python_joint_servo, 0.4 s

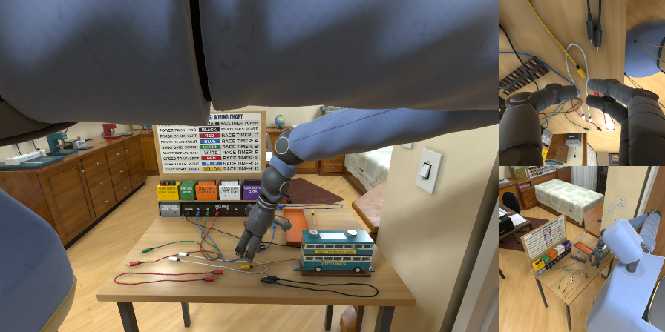R joints 110 88 -137 129 -50 -9 -32, 478 -441 84, 17 28 -94, -91 42 -3, 14, tips 0 -19 159, 15 17 160, -15 18 160. Torso joints 793. Base. Camera -122 -425 556, 95 -4 -31, -5 -100 -2
arm.servo_j([1.921, 1.542, -2.398, 2.260, -0.873, -0.159, -0.552])
arm.gripper.move(0.014)
arm.move_thumb(0.000, -0.019, 0.159)
arm.move_index(0.015, 0.017, 0.160)
arm.move_middle(-0.015, 0.018, 0.160)
torso.move(0.793)
base.move(0.000, 0.000, 0.000)

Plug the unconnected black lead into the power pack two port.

arm.servo_j([1.821, 1.638, -2.308, 2.197, -0.925, -0.029, -0.831])
arm.move_thumb(0.000, -0.018, 0.158)
arm.move_index(0.015, 0.017, 0.159)
